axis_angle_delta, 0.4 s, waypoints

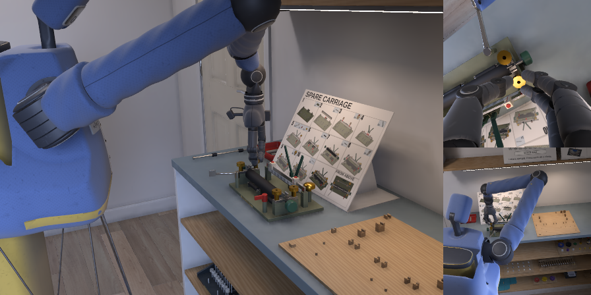R 633 -9 94, 0 1 -100, 35 94 1, 13, tips 0 -18 176, 15 17 177, -15 18 178. Base. Camera 323 -1454 597, 13 94 -30, 99 -15 -5

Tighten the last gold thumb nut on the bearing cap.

position: -0.1 0.1 0.0; rotation: 0.00 0.00 -1.00 43.2; gripper: 1.5; thumb: 0.0 -0.2 0.0; index: 0.0 0.2 0.0; middle: 0.0 0.2 0.0
base: 0.0 0.1 0.0
